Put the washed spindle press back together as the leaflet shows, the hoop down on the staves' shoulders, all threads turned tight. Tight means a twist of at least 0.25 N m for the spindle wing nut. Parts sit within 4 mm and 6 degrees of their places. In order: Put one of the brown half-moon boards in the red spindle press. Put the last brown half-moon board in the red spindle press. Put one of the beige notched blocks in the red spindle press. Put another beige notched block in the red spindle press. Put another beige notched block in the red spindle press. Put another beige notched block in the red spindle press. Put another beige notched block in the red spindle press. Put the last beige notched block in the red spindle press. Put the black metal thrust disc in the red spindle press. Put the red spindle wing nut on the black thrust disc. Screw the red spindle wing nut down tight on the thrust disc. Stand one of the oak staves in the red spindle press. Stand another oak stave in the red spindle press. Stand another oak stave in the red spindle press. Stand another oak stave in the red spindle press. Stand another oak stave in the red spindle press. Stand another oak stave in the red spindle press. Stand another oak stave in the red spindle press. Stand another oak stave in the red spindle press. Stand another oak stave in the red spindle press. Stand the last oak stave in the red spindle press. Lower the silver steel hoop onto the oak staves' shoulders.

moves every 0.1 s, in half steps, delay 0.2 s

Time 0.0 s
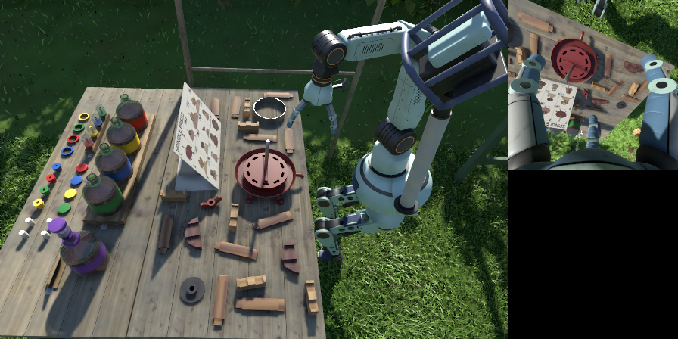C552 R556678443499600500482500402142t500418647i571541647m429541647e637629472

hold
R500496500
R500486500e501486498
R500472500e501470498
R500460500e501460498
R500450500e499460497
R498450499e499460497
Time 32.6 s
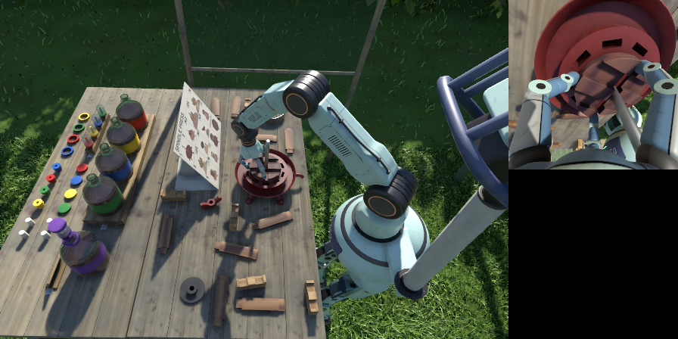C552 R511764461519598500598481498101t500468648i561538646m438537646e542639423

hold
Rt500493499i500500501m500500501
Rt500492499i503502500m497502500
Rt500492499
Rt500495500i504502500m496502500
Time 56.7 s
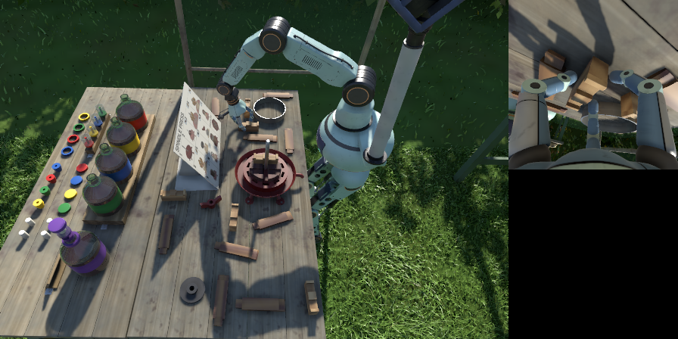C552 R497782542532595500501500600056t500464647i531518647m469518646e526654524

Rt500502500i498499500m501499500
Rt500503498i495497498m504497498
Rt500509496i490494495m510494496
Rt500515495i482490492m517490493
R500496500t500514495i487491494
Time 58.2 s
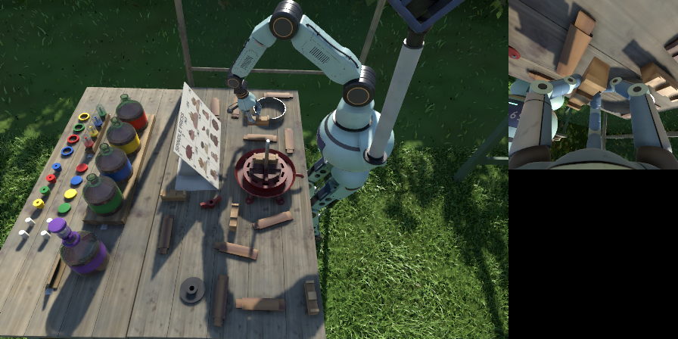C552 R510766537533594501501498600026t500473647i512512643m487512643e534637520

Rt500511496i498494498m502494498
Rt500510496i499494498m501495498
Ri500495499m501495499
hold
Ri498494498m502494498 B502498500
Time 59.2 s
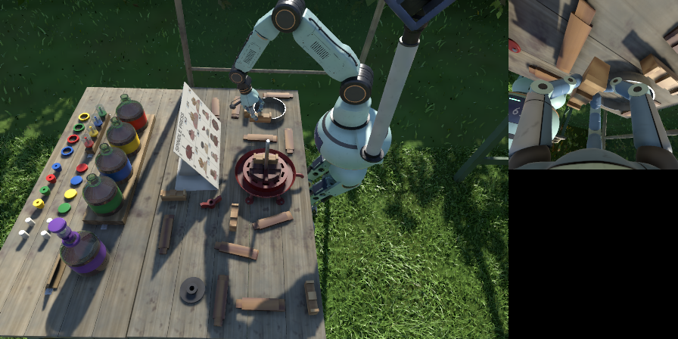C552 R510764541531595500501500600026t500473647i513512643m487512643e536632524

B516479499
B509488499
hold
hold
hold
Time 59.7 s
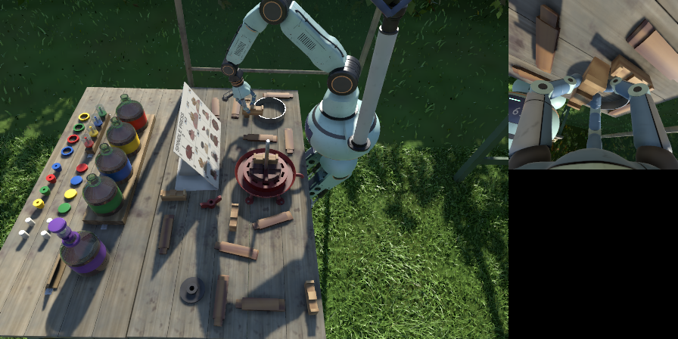C552 R502764554532595499501500600026t500473647i513512643m487512643e527632536

hold
hold
hold
hold
R500494500
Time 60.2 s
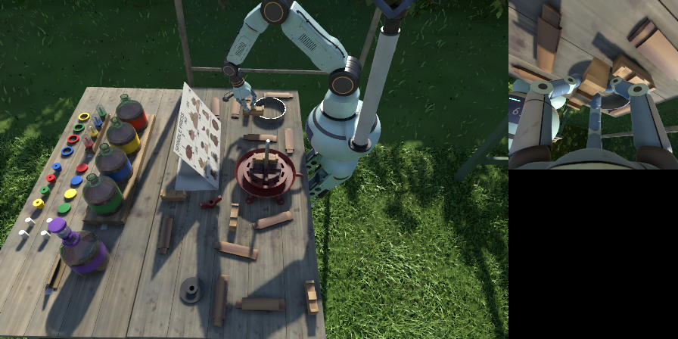C552 R503764553532595499501500600026t500473647i513512643m487512643e527632536

R500486500
R500478500
R500474500
R500478500
R500484500
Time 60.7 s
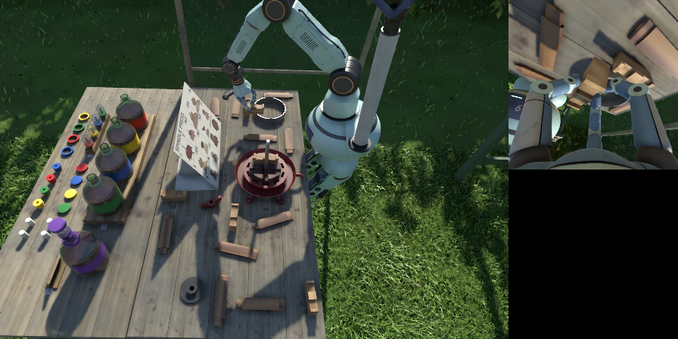C552 R503761553531595500501500600026t500473647i513512643m487512643e528630536

hold
hold
hold
B499498500
B495492500
B491484500
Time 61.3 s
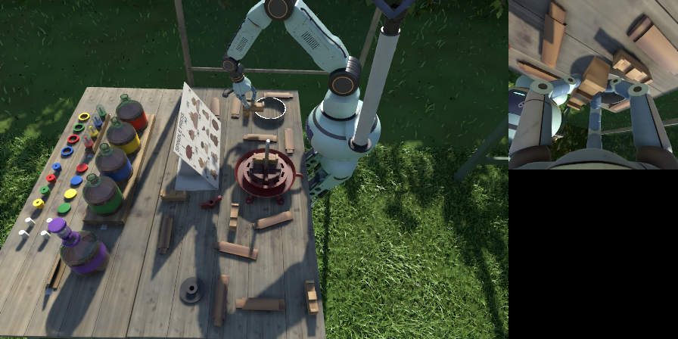C552 R503758553532595499501500600026t500473647i513512643m487512643e530628535

B487477499
B484472499
B483470499
B484472499
B487477499
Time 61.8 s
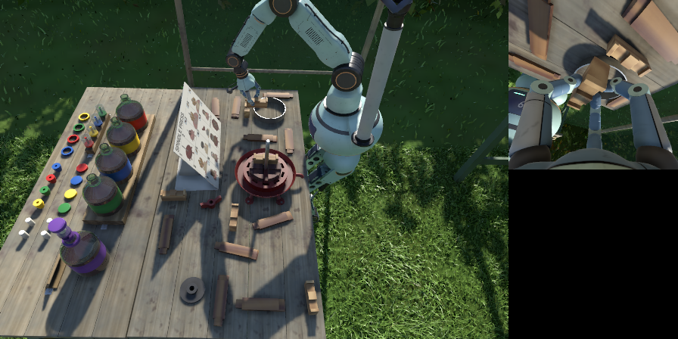C552 R508758562532595499502500600026t500473647i513512643m487512643e536628544

B491483500
B495491500
Ri498494499m503495498
hold
hold
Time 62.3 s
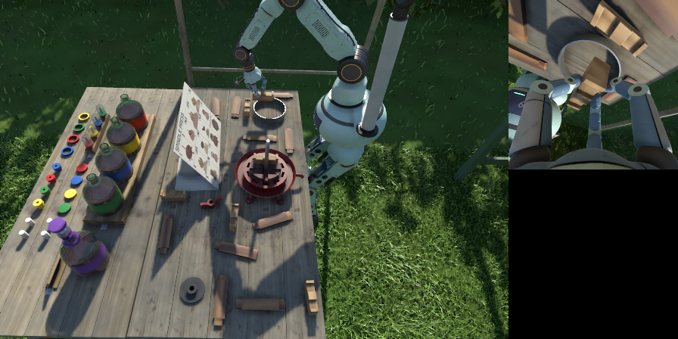C552 R515758574531595499502500600026t500473647i513512643m487512643e542628556

Ri498494498m501494498
hold
hold
hold
R501490489498490499500
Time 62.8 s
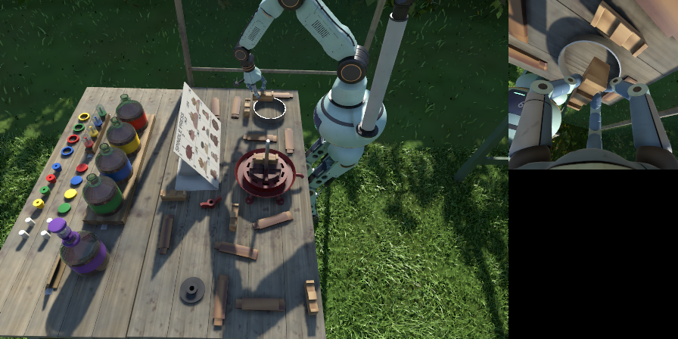C552 R515758573532595499502500600026t500473647i513512643m487512643e542628556

R501480476496478498500
R503466457496462498500
R505450440495446496500
R504436424493432492500
R504430413494422490500
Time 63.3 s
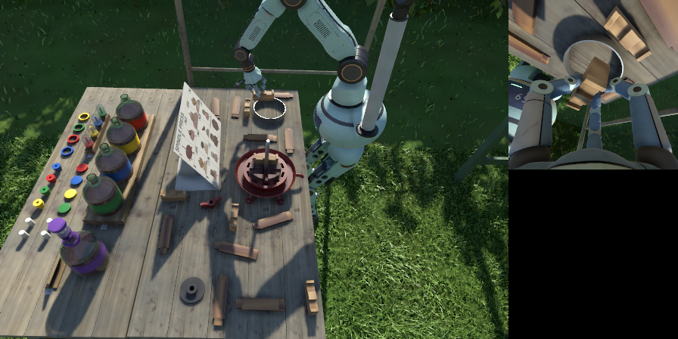C552 R515754568532595503485502599026t500473647i513512643m487512643e544625551

R505428411494418488500
R505426411494418488500
R505426411497420488500
R506426410499418488500
R507426408502418487500
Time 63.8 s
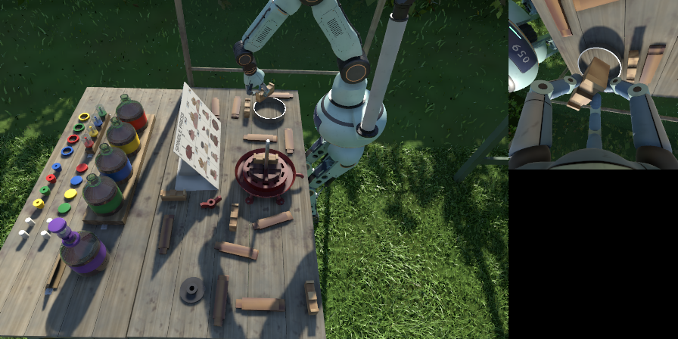C552 R516734545531593522423510563026t500473647i513512643m487512643e556613534

R507428408503418488500
R505436407503422488500
R507446403504426491500
R509462398503432493500
R510478392503438495500
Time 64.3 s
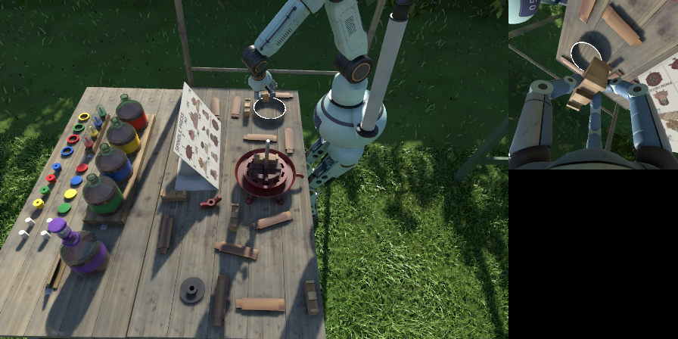C552 R518715521514589543402519492026t500473647i513512643m487512643e571605522

R511492390504444495500
R512500388504448497500
R513504386501450498500
R511504385501448498500
R511504385503448499500
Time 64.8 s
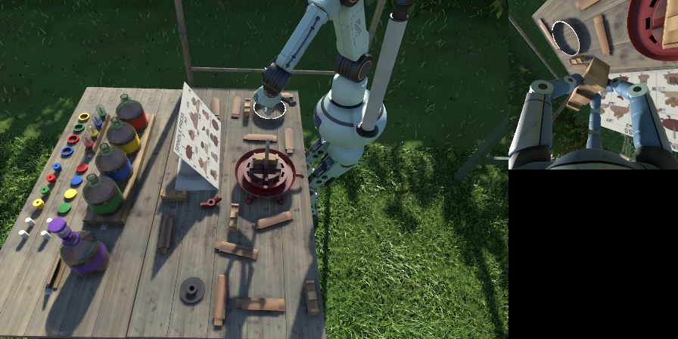C552 R520709491490587549424525440026t500473647i513512643m487512643e576605511

R512504384503448499500
R513504386501448498500
R510506392501450498500
R510518405501454498500
R512532426500460500500
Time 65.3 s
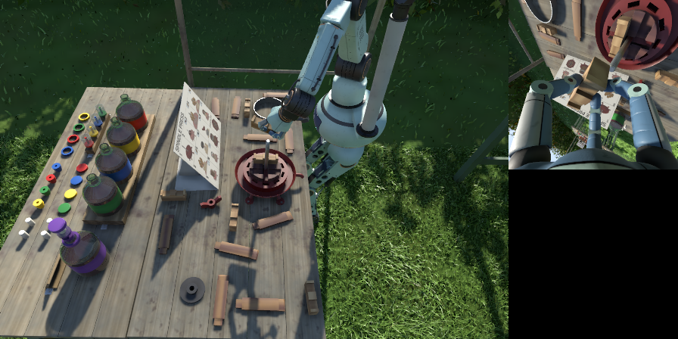C552 R523710459469586541462528412026t500473647i513512643m487512643e578610497

R511554454496470498500
R512576484494482495500
R513594511492492494500
R512604526490498493500
R512604530490500493500
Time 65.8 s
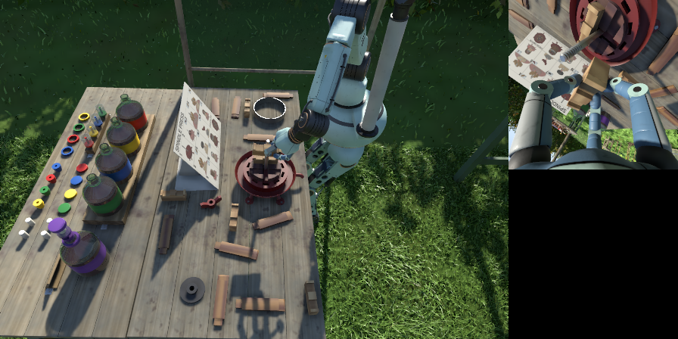C552 R526722441459587528493528404026t500473647i513512643m487512643e578615487

R508598529492500494500
R506582525494500495500
R501566521
R498542513
R499524506
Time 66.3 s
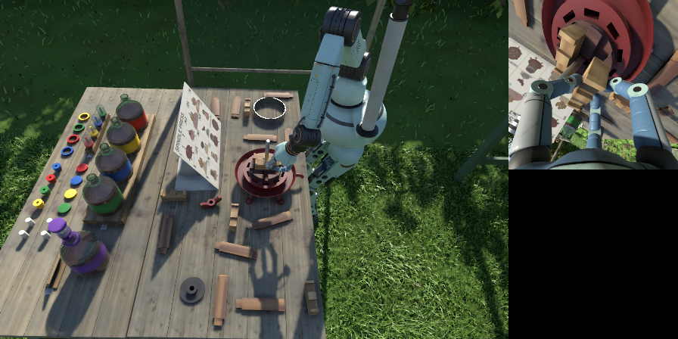C552 R529749448464591522495521402026t500473647i513512643m487512643e572623482

R498510504
hold
hold
hold
hold
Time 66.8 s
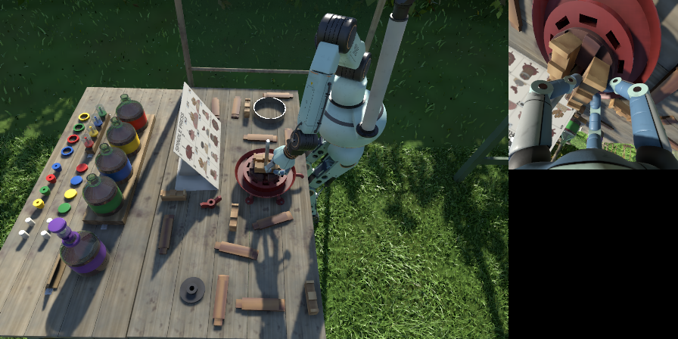C552 R528756450464591521495521402026t500473647i513512643m487512643e569626480

R499502502503498499500
R496506503504498497500
R497510501504498497500
R500510500
R500506496
R499502493
R499504497495500502500
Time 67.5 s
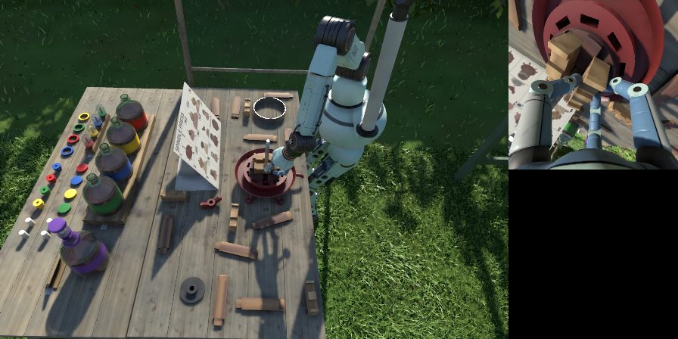C552 R528757450465591523497523403026t500473647i513512643m487512643e568627479

R500506504488500501500
R500508509479500501500
R501508512476500499500
R503506508485500499500
R501502503494500499500
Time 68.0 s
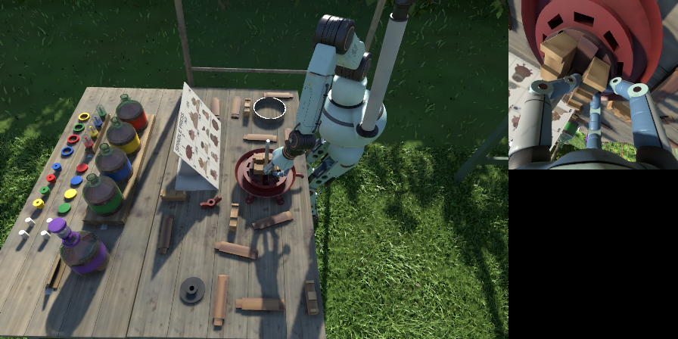C552 R527759450464592515497515401026t500473647i512512643m487512643e568626480

hold
hold
Rt500495500i504502499m496502499
Rt500493500
Rt500493499
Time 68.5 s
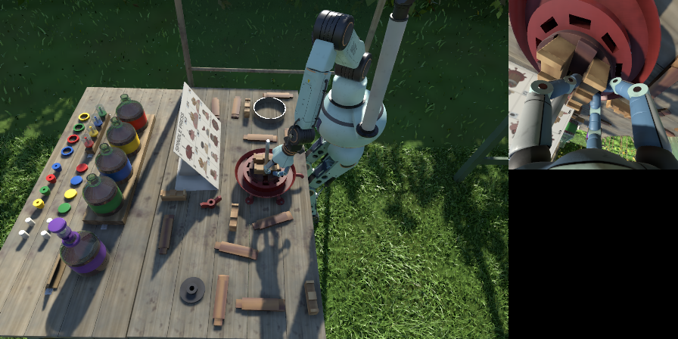C552 R528760451465593508497507400026t500473647i512512643m487512643e567625483

Rt500497500i504502499m496502499
Rt500501500i507502501m493502501
Rt500503501i509502503m491502503
Ri509502503m491502503
Rt500502500i508502502m491503502
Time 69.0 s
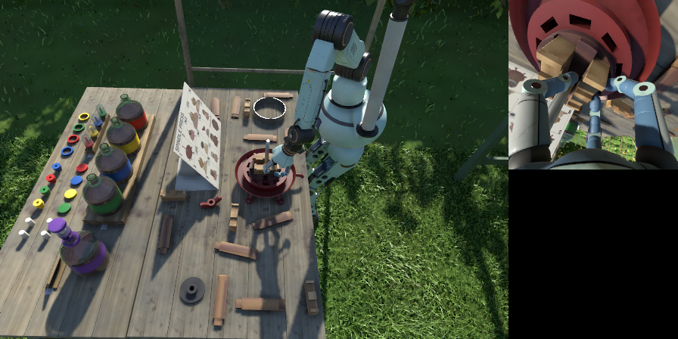C552 R528760451465593508497507400039t500466646i518515642m481515642e567625483

Ri506502502m491504502
Ri504501502m493504502
Ri503501502m495503502
Ri504501502m497501501
R500500500i505501502
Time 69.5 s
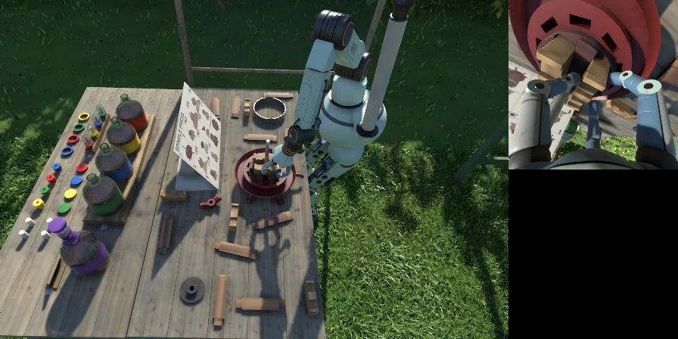C552 R528760451465593508497507400052t500469647i529517645m467520646e567625483

R500494500i507501502
R502484501i508502501
R502470501i504501500
R500458500i498500499
R499450497498504499500i496499499
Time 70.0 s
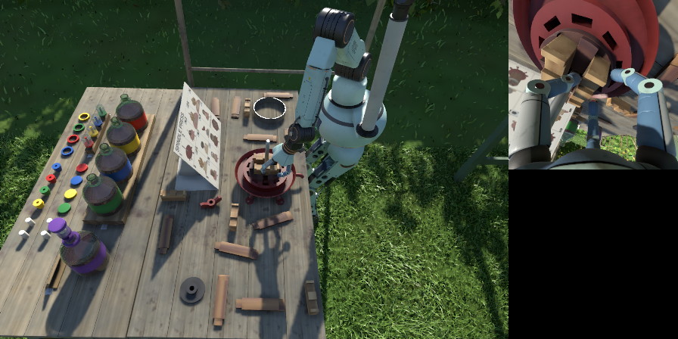C552 R528757451465593508497507400058t500470647i535518648m464520647e568624484

R498452490495510496500
R494470471491520487500i498500500
R490494451486534478500
R485520430483550472500i499500500
R478540418480562464500
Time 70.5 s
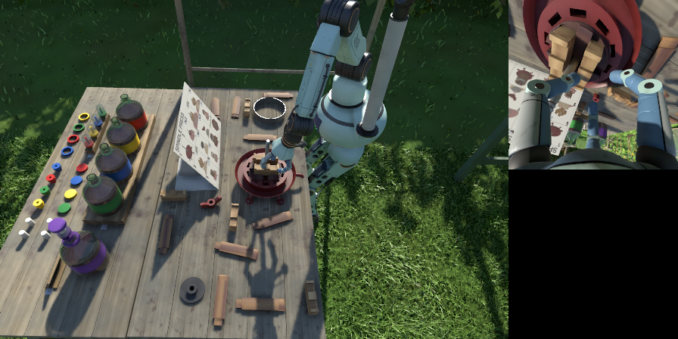C552 R527747447472596507486503401056t500470647i532518647m464520647e571618489

R465548421480570464500
R447550430481576466500
R428548447481576475500
R413546460479578483500
R405542467478578491500
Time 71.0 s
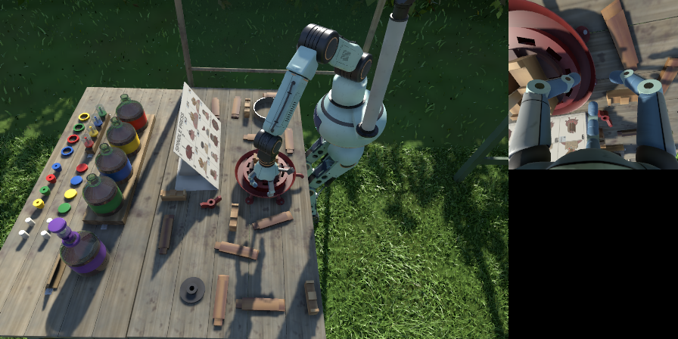C552 R518758426505600496430500429056t500470647i531518647m464520647e557635480

R403540471478576496500
R409536472479570498500
R421532475480560499500
R444522482485544499500
R464514492489528499500
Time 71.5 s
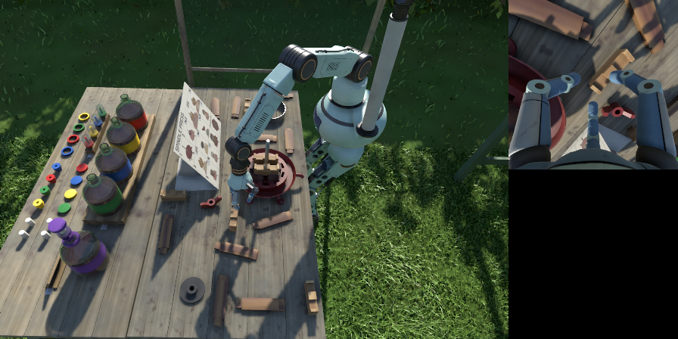C552 R494768416502596473401499489056t500470647i531518647m464520647e543653480

R484506497495514502500
R496504500
hold
R500502500500500500500
hold
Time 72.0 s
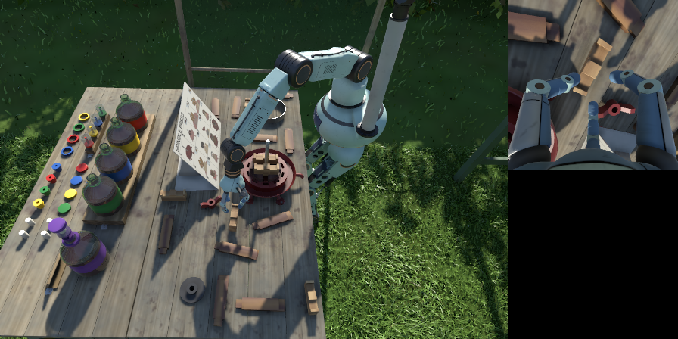C552 R487770414497594467400499507056t500470647i531518647m464520647e540659481

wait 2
R502506501t500494500m504498500
R502514501
R502524501m504498500
R500532500498500499500
R500536500
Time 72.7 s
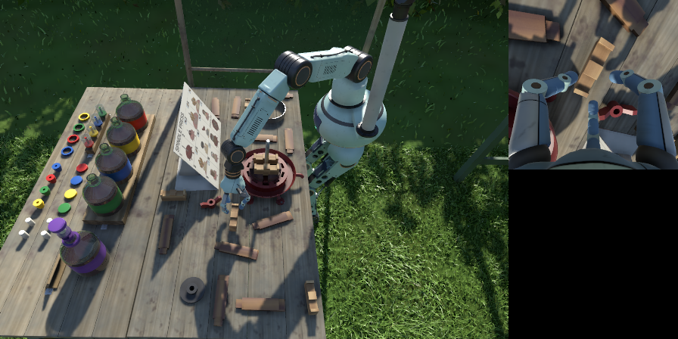C552 R487773414497594467400499507057t500464647i531518647m467519647e540660481

R500536500
R500526500
R502518501
hold
R500502500
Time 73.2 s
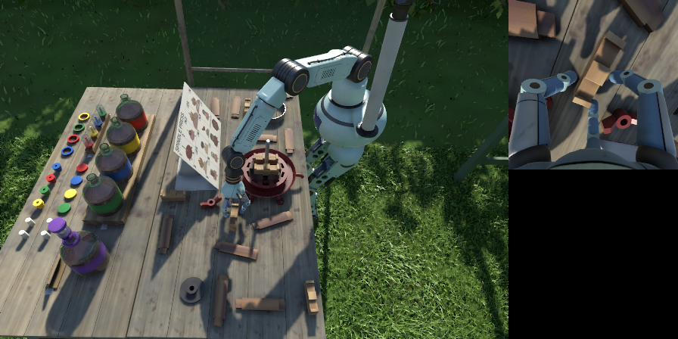C552 R487781414497594467400500507056t500464647i531518647m469518647e539666479

hold
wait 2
Rt500512500i490494500m510494500
hold
Rt500503499i496498499m504498499
Rt500505498i492495497m509495497
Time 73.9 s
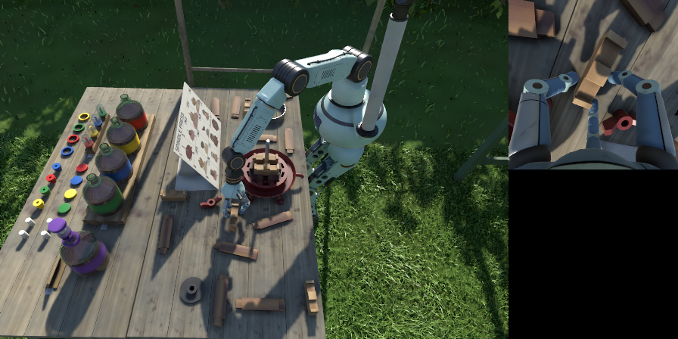C552 R487782414497594467400499507045t500470647i527515647m473516647e538667479

Rt500511496i487492494m514491494
Rt500513495i485491493m515491493
R499496502t500514495i489491495m511491495
R499488502t500516494i495491497m505491497
R500472504499500497500t500514495i494492496m506492496
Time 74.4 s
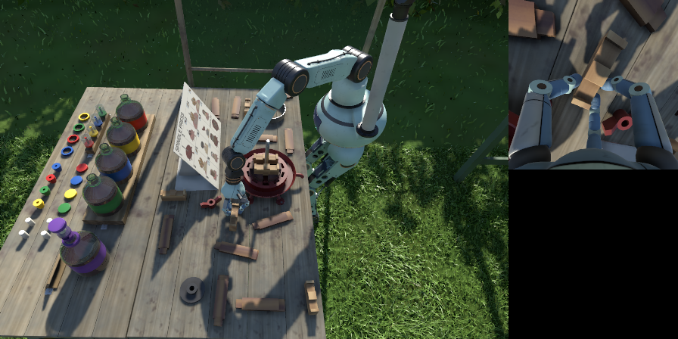C552 R487782414497594467400499507026t500473646i514512643m487512643e538667479

R504450511497498492500
R506430519494496488500
R508412529493496483500
R510404538492496480500i496493497m504492497
R513408551491496478500
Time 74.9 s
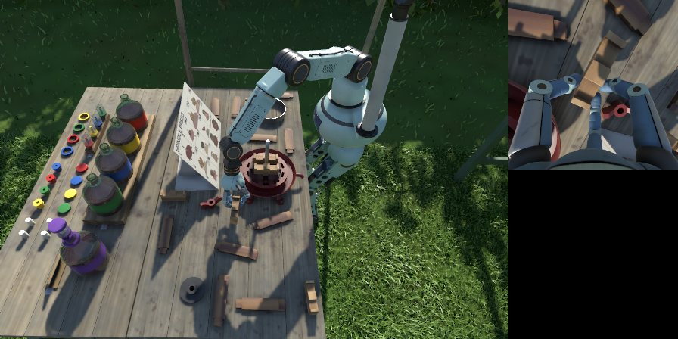C552 R489769418504593464400506505024t500473646i512512642m489512643e539659483

R518422564493494479500
R520438578494494481500
R522452593494496484500
R523466604498496486500
R528474607499496488500
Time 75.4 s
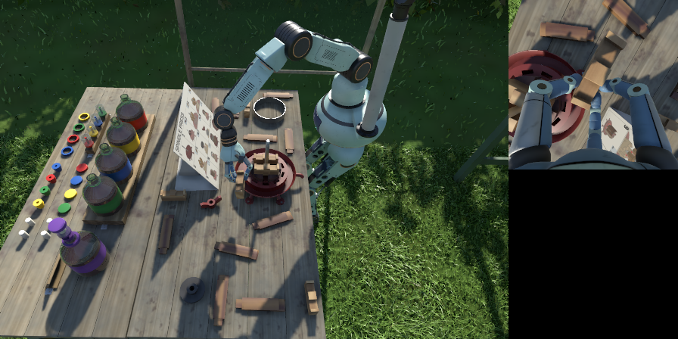C552 R493748435521588458403523500024t500473646i512512642m489512643e539642496

R534478605501496494500
R539484594503496499500t500513496i496493498m504493498
R547492576506498505500
R548504552511500510500
R543516530512502512500t500512496i498494498m502494498
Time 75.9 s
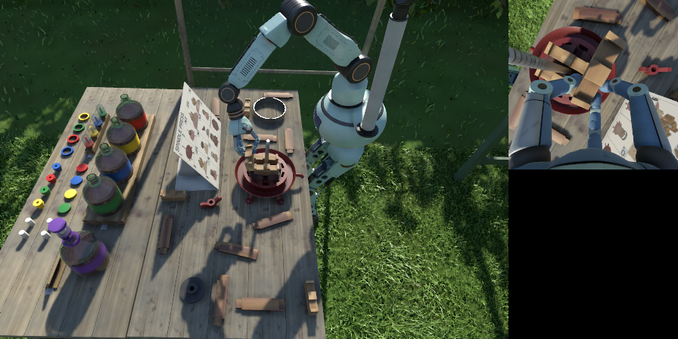C552 R501742460527587458404528497024t500473646i512512643m489512643e543629511

R531520513508500511500t500510496i500495499m500495499
R519518502t500508497i502496500m498496500
R507514499t500507497i503497500m497497500
Rt500506498m496497501
Rm497497500
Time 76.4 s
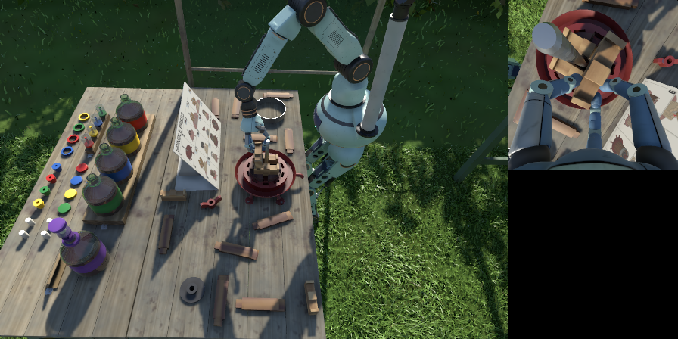C552 R511746467519591464402520499025t500472647i512512643m488512643e549622513

Rt500509497i499494499m501495499
Ri497494498m504494498
Rt500510496i496494497m504494497
Ri497494498m503495498
Rt500510497i497495498
